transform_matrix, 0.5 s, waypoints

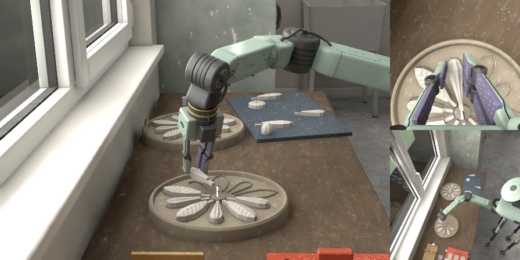R 732 370 75, 24 -26 -93, -74 -68 0, 25. Base. Camera 268 1576 582, 34 -89 -31, -94 -35 -3
matrix: 0.633 -0.736 0.240 0.732 -0.688 -0.677 -0.263 0.370 0.356 0.001 -0.935 0.075; gripper: 0.025
base: 0.000 0.000 0.000

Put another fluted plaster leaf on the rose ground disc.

matrix: 0.633 -0.736 0.238 0.733 -0.687 -0.676 -0.265 0.370 0.356 0.004 -0.935 0.066; gripper: 0.015
